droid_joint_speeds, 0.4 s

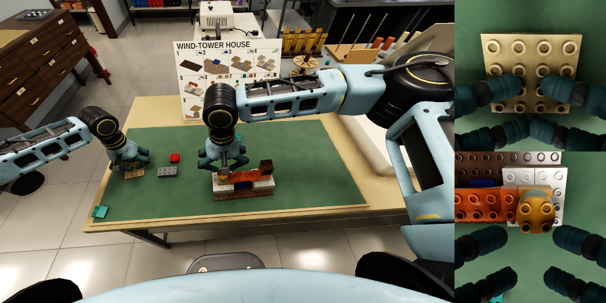R joints 100 21 -101 108 96 -80 -6, 387 -10 106, 1 -1 -100, -4 100 -1, 30, tips 19 -23 109, 19 23 109, -19 18 108, -19 -18 108. L joints 73 63 -87 101 79 -79 -41, 467 305 8, 0 0 -100, -18 98 0, 12, tips 19 14 109, 19 -14 109, -19 -6 107, -19 5 107. Torso joints 647. Base. Head -4 54. Camera 126 -3 538, 58 -4 -81, -7 -100 0

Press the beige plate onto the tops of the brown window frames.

[0.03, 0.29, -0.04, -0.36, 0.06, -0.06, -0.58, 0.67, 0.000, -0.002, 0.002, 0.000, 0.000, 0.000, 0.000, 0.003, 0.005, 0.000, -0.004, 0.003, 0.17, 0.02, -0.01, 0.11, 0.09, -0.13, 0.07, 1.00, 0.000, -0.003, -0.003, 0.000, 0.002, -0.003, 0.000, 0.003, -0.003, 0.000, -0.003, -0.003, -0.002, 0.000, 0.000, 0.000, 0.00, 0.00]
